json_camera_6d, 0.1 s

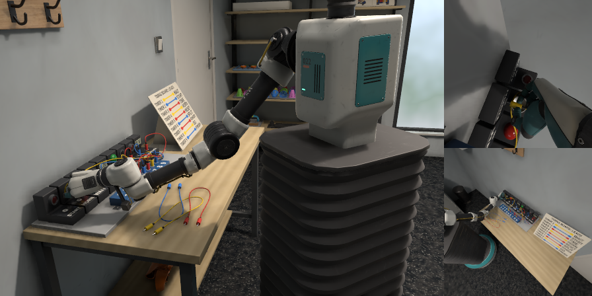R -479 142 1163, -58 18 80, -77 21 -60, 0, tips 17 35 106, 19 56 108, 6 45 63, -10 42 56, -22 42 51. Base. Camera 1307, -3 -94 -34
{"arm": {"position": [-0.479, 0.142, 1.163], "rotation": [0.277, 0.961, -0.015, -0.768, 0.212, -0.604], "gripper": 0.000, "thumb": [0.017, 0.035, 0.106], "index": [0.019, 0.056, 0.108], "middle": [0.006, 0.045, 0.063], "ring": [-0.010, 0.042, 0.056], "little": [-0.022, 0.042, 0.051]}, "base": [0.000, 0.000, 0.000]}

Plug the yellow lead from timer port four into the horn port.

{"arm": {"position": [-0.478, 0.145, 1.164], "rotation": [0.279, 0.960, -0.015, -0.768, 0.213, -0.604], "gripper": 0.000, "thumb": [0.020, 0.054, 0.095], "index": [0.022, 0.037, 0.095], "middle": [0.006, 0.045, 0.063], "ring": [-0.010, 0.042, 0.057], "little": [-0.021, 0.041, 0.052]}, "base": [0.000, 0.000, 0.000]}
